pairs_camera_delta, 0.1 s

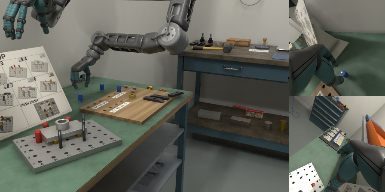R -318 -181 836, -1 95 32, -38 29 -88, 96, tips 15 -12 123, 21 106 124, 4 106 125, -13 107 122. L -288 -48 1342, 0 95 32, 84 -17 52, 19, tips 15 -23 124, 15 -70 126, 6 -44 75, -10 -40 66. Base. Camera 471, 1 -95 -32

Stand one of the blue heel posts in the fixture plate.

R: position x=+0 y=+0 z=+0 | L: position x=-2 y=+6 z=-1 thumb thumb_x=+0 thumb_y=+0 thumb_z=+0 index index_x=+0 index_y=+0 index_z=+0 middle middle_x=+0 middle_y=+0 middle_z=+0 ring ring_x=+0 ring_y=+0 ring_z=-1
